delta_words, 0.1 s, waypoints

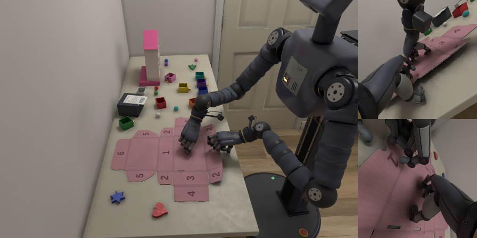R 23 848 868, -35 94 6, -17 -1 -98, 30, tips 15 16 107, 16 78 108, 6 43 74, -10 40 66, -21 39 60. L 153 829 837, -40 92 4, 91 40 -11, 30, tips 16 -16 107, 16 -78 107, 6 -44 74, -10 -41 66, -22 -39 60. Base. Camera 849, -1 62 79, 100 2 0

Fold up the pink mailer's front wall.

R right 2 down 17 away 4 cw 1 tipright 1 open 4t510496503i500502502m500500499r500500500l500500500 L left 5 down 9 near 33 cw 3 tipright 3 close 1t500500499i500500500m500500500r500500500l500500500 B500500500
